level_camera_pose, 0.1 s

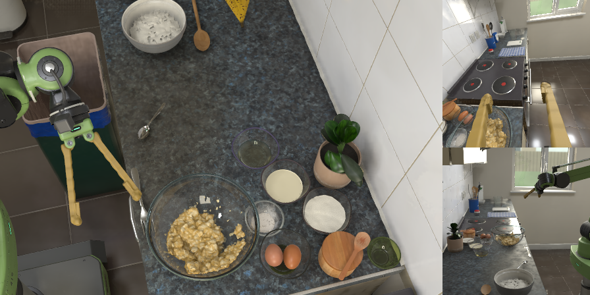R -190 876 373, 36 53 -77, -89 -4 -45, 96. Camera 1241, 1 87 49, 100 -2 0
R453719343536553423411496455096

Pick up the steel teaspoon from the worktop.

R453724355533561428408506462096
